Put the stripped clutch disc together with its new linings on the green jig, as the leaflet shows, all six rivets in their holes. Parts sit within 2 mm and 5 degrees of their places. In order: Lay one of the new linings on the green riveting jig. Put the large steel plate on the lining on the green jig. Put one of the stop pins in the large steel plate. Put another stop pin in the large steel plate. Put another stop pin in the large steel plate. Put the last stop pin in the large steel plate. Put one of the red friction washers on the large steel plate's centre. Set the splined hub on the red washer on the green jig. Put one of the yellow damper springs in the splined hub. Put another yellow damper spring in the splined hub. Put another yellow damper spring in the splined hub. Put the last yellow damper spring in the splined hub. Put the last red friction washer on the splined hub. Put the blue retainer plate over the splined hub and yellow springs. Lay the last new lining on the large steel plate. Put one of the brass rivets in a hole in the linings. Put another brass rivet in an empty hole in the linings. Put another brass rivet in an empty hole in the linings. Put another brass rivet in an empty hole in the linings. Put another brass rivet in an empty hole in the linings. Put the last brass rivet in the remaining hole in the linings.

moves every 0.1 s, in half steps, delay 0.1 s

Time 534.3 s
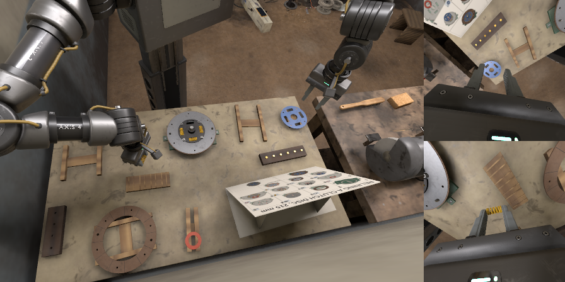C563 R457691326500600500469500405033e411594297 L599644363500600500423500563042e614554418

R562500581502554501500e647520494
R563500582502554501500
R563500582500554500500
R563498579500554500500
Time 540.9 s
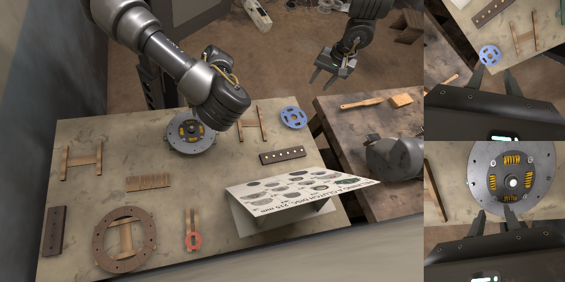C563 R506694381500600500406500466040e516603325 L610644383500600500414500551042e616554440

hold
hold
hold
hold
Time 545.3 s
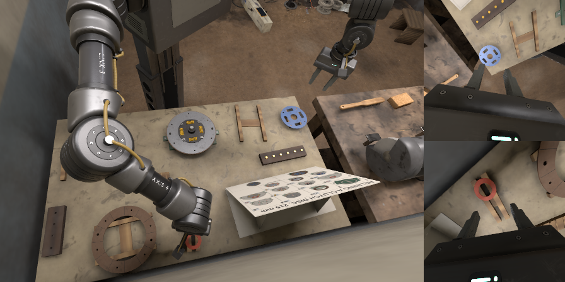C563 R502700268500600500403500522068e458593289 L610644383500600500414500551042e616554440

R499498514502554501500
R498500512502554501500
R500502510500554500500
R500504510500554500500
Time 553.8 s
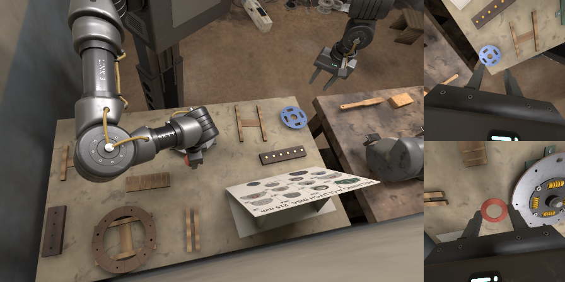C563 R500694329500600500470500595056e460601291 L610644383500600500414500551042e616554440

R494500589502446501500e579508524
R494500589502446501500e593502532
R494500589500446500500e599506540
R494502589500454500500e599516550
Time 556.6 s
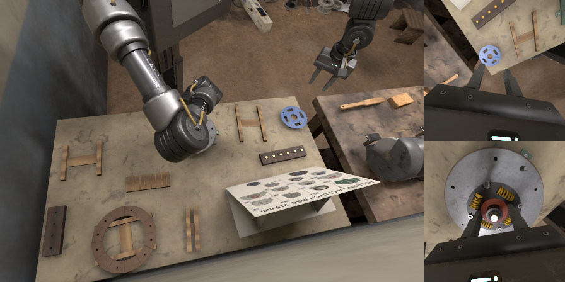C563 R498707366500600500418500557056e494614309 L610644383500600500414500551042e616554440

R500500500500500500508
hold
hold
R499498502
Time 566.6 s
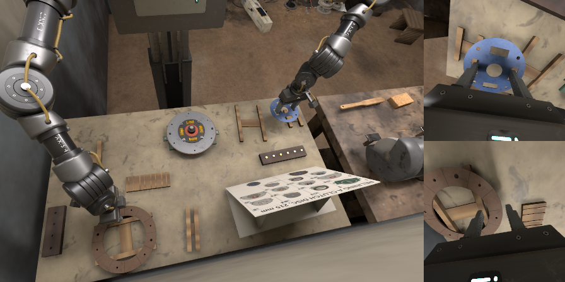C563 R438707281500600500475500597049e410602324 L597694390501600500405501468069e632590426

L374498473500506502500e449518374
L374496471500506500500
L372498470500506500500
L376498471
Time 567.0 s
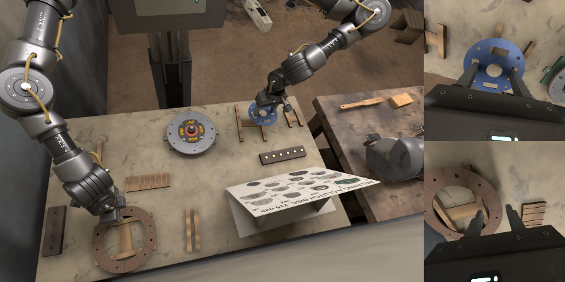C563 R438707281500600500475500597049e410602324 L571694384500600500404500472069e622595401

L376498471500504500500
L374498471500506500500e386516385
L374498471500506500500e376512396
L374498471500506500500e375508410
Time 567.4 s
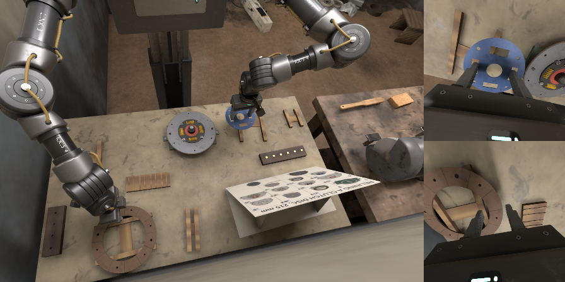C563 R438708281500600500475500597049e410602324 L546694377501600500403500475069e601600376

L374498470500506502500e368494421
L376496471500506502500e365480431
L381496469500504500500e369484446
L388500474500504500500
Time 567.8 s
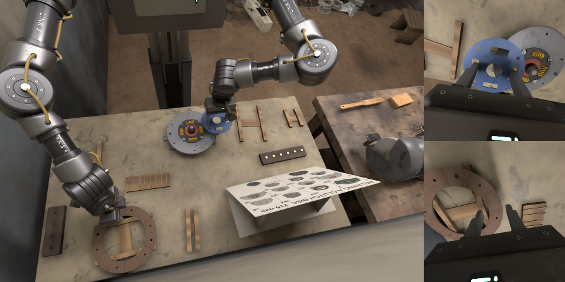C563 R438708281500600500475500597049e410602324 L521694371500600500402500479069e574599359

L402504477
L427510484
L453516489
L480516496
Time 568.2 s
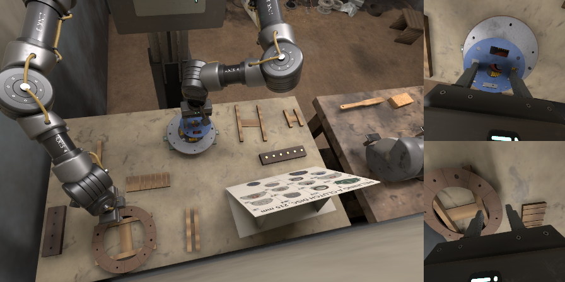C563 R438708281501600500475500597049e410602324 L500695366501600500402501481069e554600354

L494510497
L500506500
hold
L500502500
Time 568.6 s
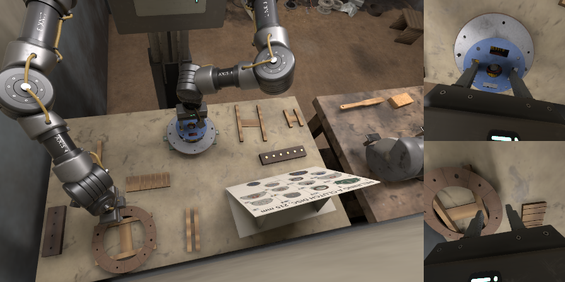C563 R438708281500600500475500597049e410602324 L498697366500600500402500481069e551602354

hold
L502502500
hold
hold
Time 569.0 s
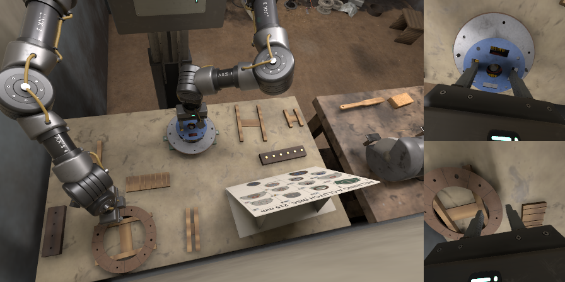C563 R438708281500600500475500597049e410602324 L498698366500600500402500481069e551603354

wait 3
L500498502
hold
L500498502
hold
hold
L500516500
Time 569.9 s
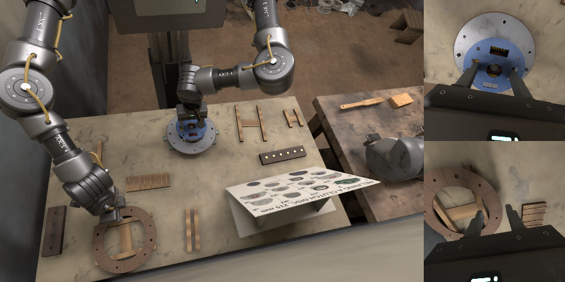C563 R438708281500600500475500597049e410602324 L498698366500600500402500481069e551603354

L500532498
L500534500
L500522500
L500514500
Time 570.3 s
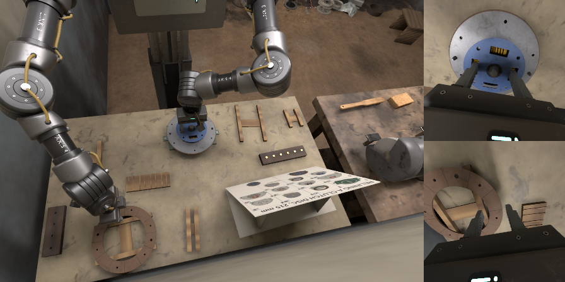C563 R438708281500600500475500597049e410602324 L498703366500600500402500481069e551606355

L500510500
L500506500
hold
hold
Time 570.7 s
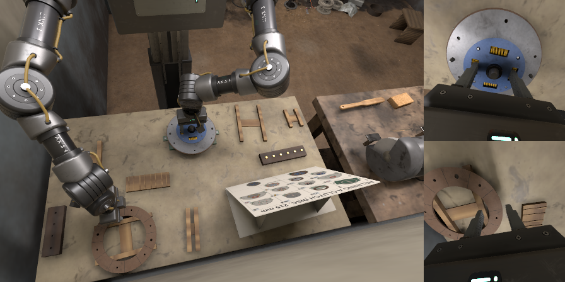C563 R438708281500600500475500597049e410602324 L498705366500600500402500481069e551608356

hold
hold
L500498502
hold
L500500500500500500510
L500500500500500500506
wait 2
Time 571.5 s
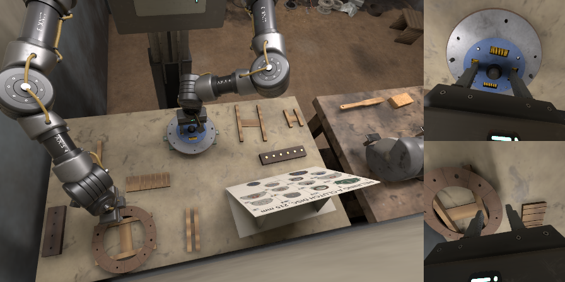C563 R438708281500600500475500597049e410602324 L498705366500600500402500481071e551608356

hold
hold
hold
hold
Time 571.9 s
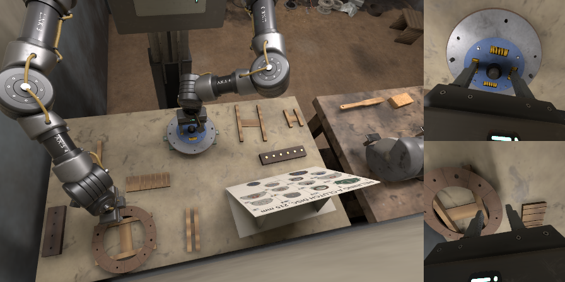C563 R438708281500600500475500597049e410603324 L498705366500600500402500481075e551608356

hold
hold
hold
hold
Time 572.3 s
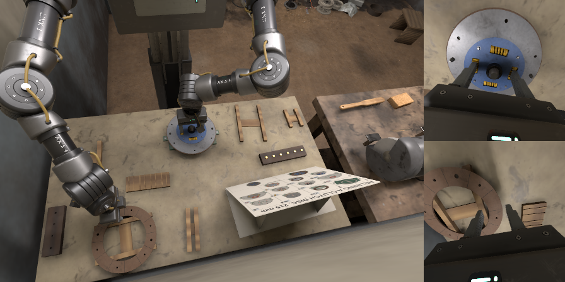C563 R438708281500600500475500597049e410602324 L498705366500600500402500481075e551608356

hold
hold
hold
hold
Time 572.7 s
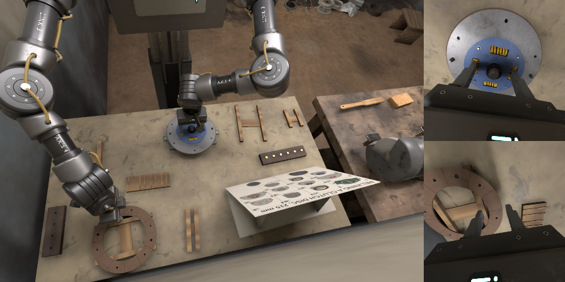C563 R438708281500600500475500597049e410602324 L498705366500600500402500481075e551608356

hold
R504512502 L502476500
R508526503 L510452497500500500483
R506532505500498500500 L542444486
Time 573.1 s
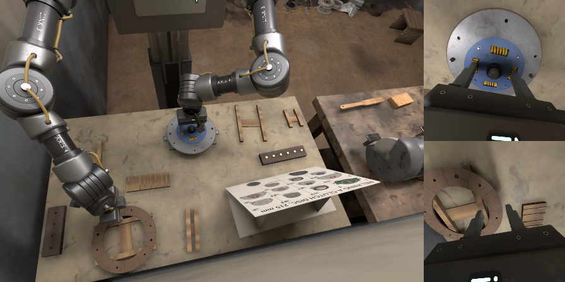C563 R438708281500600500475500597049e410603324 L498704366500600500402500481075e551608355

R504526502 L575458476500500500468e574448502
R502520500 L604476467e601458515
R502514500 L614494464500500500479
L620502465
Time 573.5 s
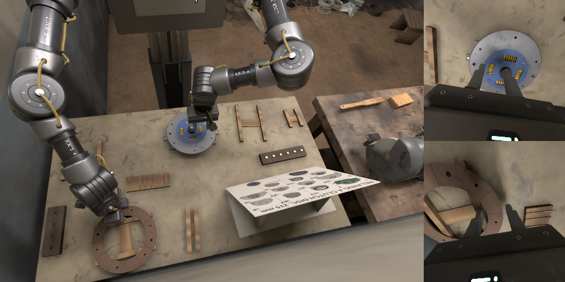C563 R439714282501600500474500597049e414608325 L511695361500600499402500481041e564598356

R500502500500500500460 L621504463500500500495
R500500500500500500460 L621504461
R500500500500500500460 L621506461
R500502500500500500460 L621504461e577480548
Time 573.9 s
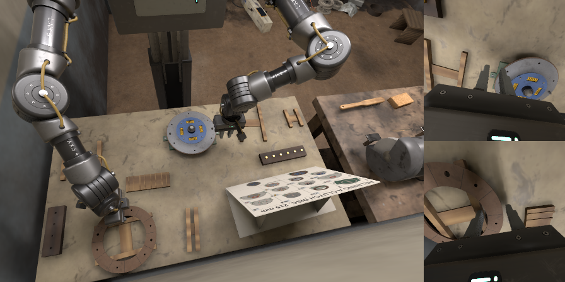C563 R439715282501600500474500597046e414608325 L535696354500600500402500481022e586595364

R500500500500500500467 L619506460e566480545
L619508458e556484542
L617514462
L608522467
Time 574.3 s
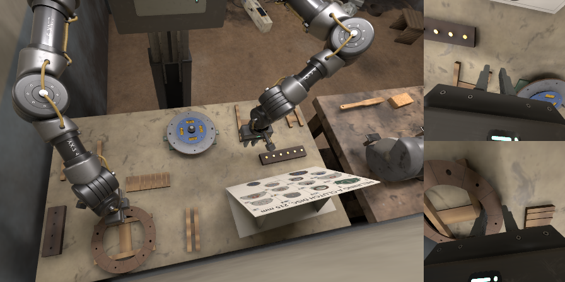C563 R439715282501600500474500597033e414608325 L560697345500600500402500481022e600591374

L590530471
L560536480
L531536489
L511524495
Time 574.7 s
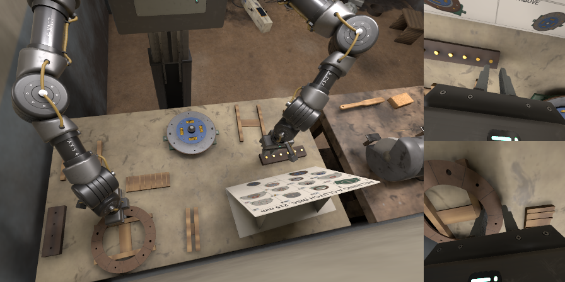C563 R439715282501600500474500597033e414608325 L578703340500600500402500481022e605594378

hold
L500500500500500500500
hold
hold
R500490500
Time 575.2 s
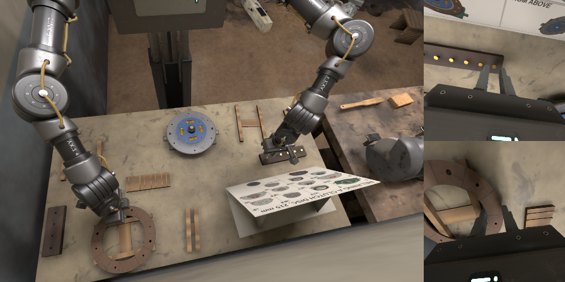C563 R439715282500600500474500597033e414608325 L580706339500600500402500481022e604596378

R500474500
R500450500
R501432506
R515422532500496500500
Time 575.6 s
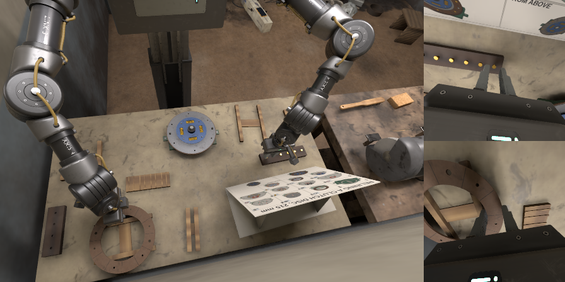C563 R439710282500600501474499597033e411605324 L580706339500600500402500481022e605596378

R529426563502494500500e457436491
R542446593502492500500e466452494
R549468610502492500500
R554486616504490500500
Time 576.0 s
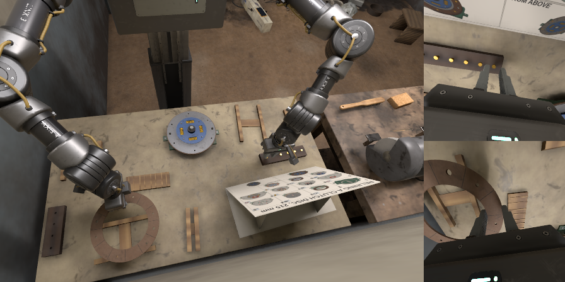C563 R444696293500600501471499596033e403593322 L580706339500600500402500481022e605596378

R554496616504490500500
R556500619504490500500
R554500618502490500500e540510498
R554498616502490500500
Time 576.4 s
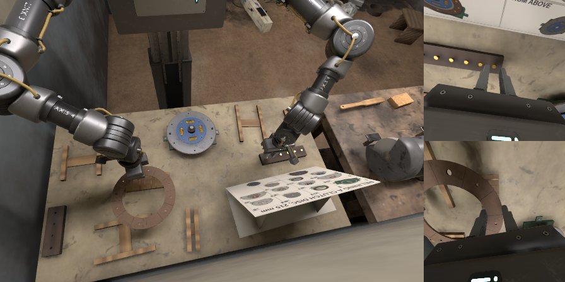C563 R455694316499600502465497594033e404593322 L580706339500600500402500481022e604596378

R554498618504488500500
R554500618504490500500
R554500616502490502500
R554500616502490502500
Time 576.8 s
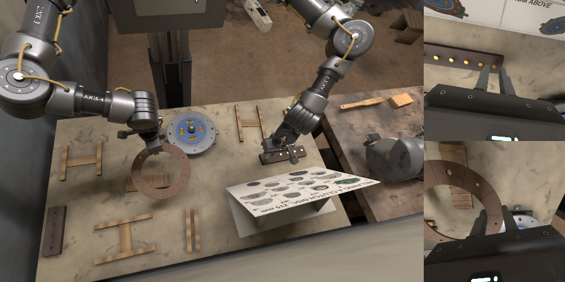C563 R466694340498600504458495591033e415597322 L580706339500600500402500481022e604596378

R554498616502490500500e597520518
R554498618502490500500e612502524
R552500614502490500500e619498533
R547502606502492500500e609504538
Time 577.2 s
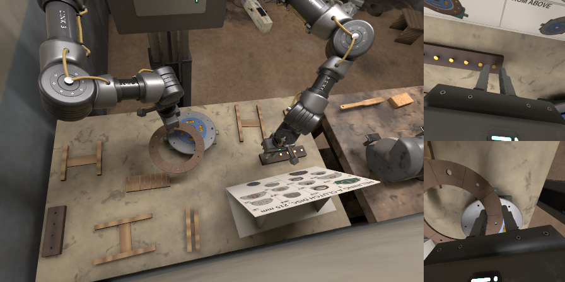C563 R477694364497600505453494588033e436600326 L580706339500600500402500481022e604596378

R540504593502494500500
R529512567
R519518544
R510514519
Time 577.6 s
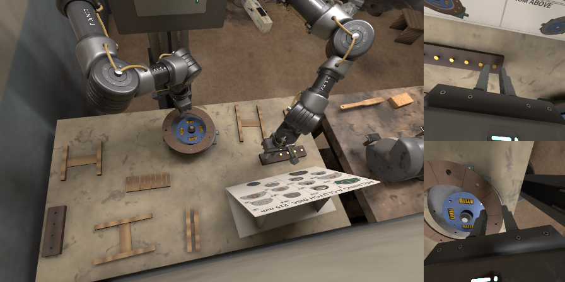C563 R485696383496600506449492586033e454603334 L580706339500600500402500481022e605596378

R503504506
hold
hold
R500516500500496498500
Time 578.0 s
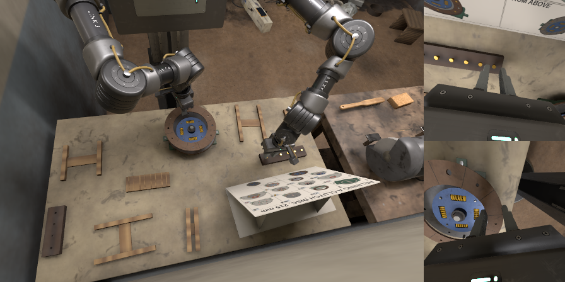C563 R486698385496600507449492586033e457605335 L580706339500600500402500481022e605596378

R500532500500492498500
R500534500
R500522498
R500514498
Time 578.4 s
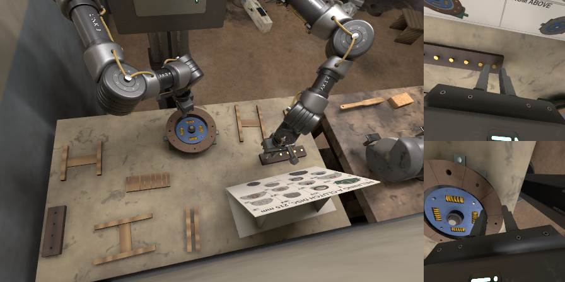C563 R487703385497600507446492584033e456609336 L580706339500600500402500481022e605596378

R500512500
hold
R498502500498500500500
hold
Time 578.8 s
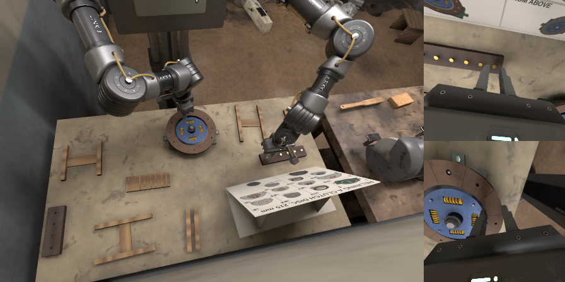C563 R487705385497600507446493584033e455611337 L580706339500600500402500481022e605596378

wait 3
R498498500
hold
hold
R498500500500500500510
hold
hold
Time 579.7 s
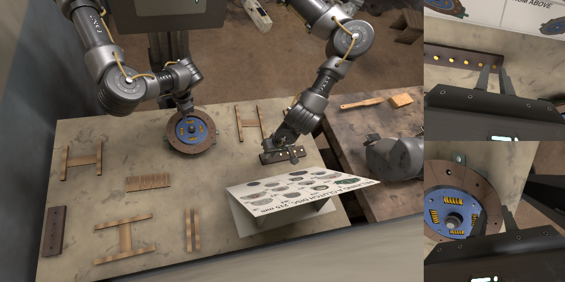C563 R486705385497600507445493583034e455611337 L580706339500600500402500481022e605596378

hold
hold
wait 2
R498476500 L498512502
R490454497 L497522506
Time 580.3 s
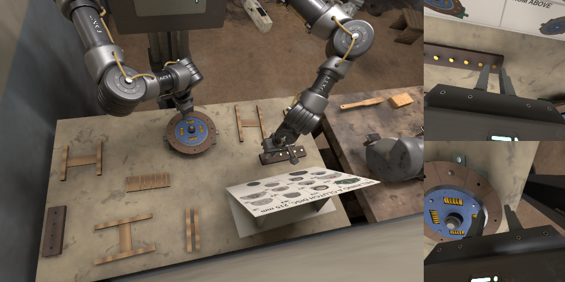C563 R486705385497600507446493584043e455611337 L580706339500600500402500481022e605596378

R463444486 L497528506
R433452473498500500500 L500524502
R408466460496500498500e422464458 L500518500
R390482454e398474457 L498510500
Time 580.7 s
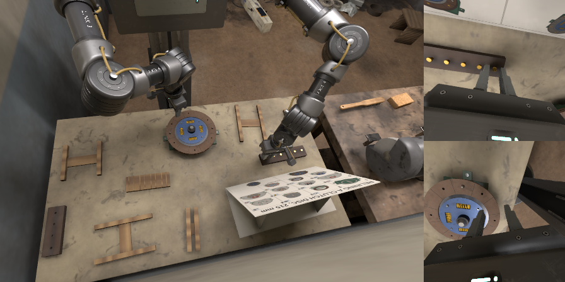C563 R477694381497600506445494584043e450604332 L580711340500600500402500481022e603599378

R386490452496500498500 L498504500
R384492453 L500502500500500500478
R386494454496500500500
R388496454496500500500
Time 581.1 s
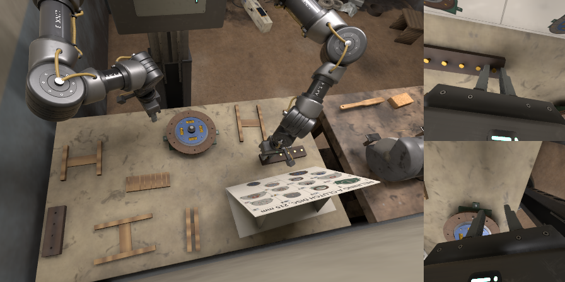C563 R454692371499600503445497584043e427599324 L580712340500600500402500481018e603601378

R392498456496500500500
R400500459496500498500e350484514
R421508467
R444512478
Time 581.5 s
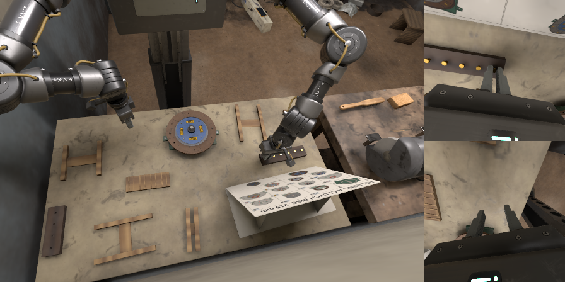C563 R433692363500600500445500584043e396597324 L580712340500600500402500481009e603601378

R471510489
L500500500
hold
hold
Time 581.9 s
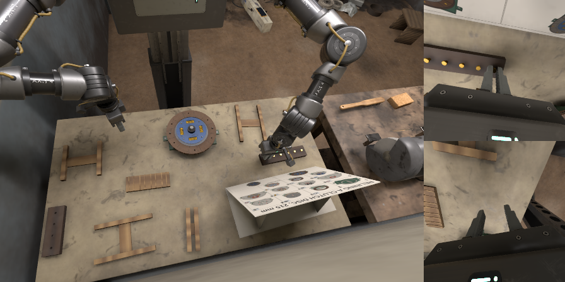C563 R428694360500600500445500584043e383597327 L579712340500600500402500481009e603601378

hold
hold
L500492500
L500484500
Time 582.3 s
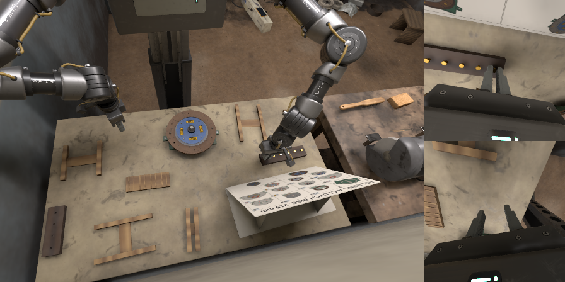C563 R428694360500600500445500584043e384597327 L579712340500600500402500481009e603601378

L500472500
L500460502
L494438503
L479422508e514444503
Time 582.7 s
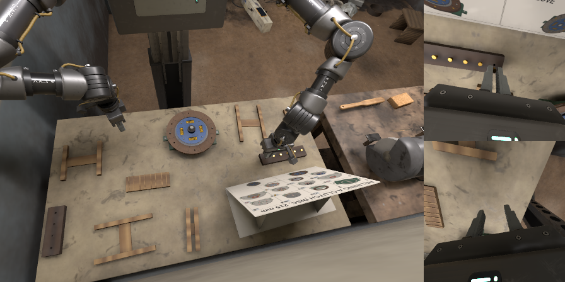C563 R428694360500600500445500584043e384597327 L579706340500600500402500481009e605597379

L444426518e501448492
L408442528
L384468536
L375482537
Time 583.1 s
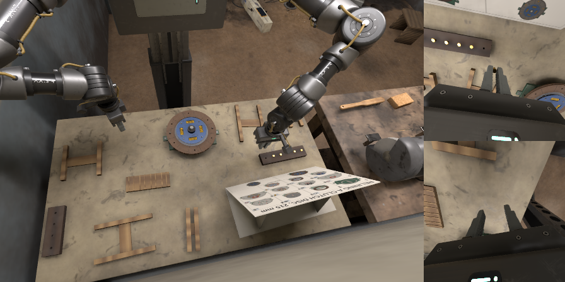C563 R428694361500600500445500584043e384597327 L566692344500600499402500481009e605588378

L373496541
L373500539
L375504539e411518444
L377510537e405524448
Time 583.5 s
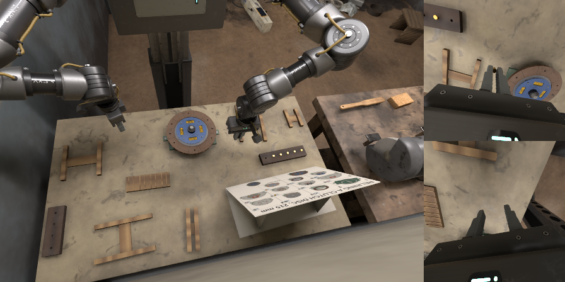C563 R428694360500600500445500584043e384597327 L541691352500600500402500481009e593590368

L394528533e408536458
L419550528
L452556515
L479550506
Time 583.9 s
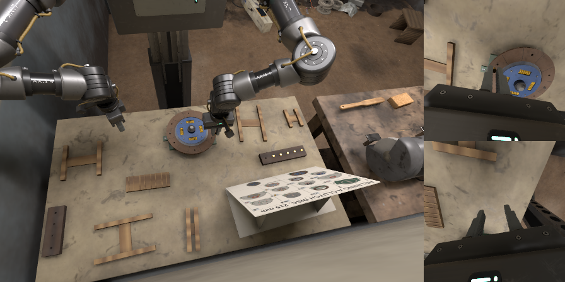C563 R428694360500600500445500584043e384597327 L521698358500600500402500481009e575597359

L496530502
L502512502
hold
hold
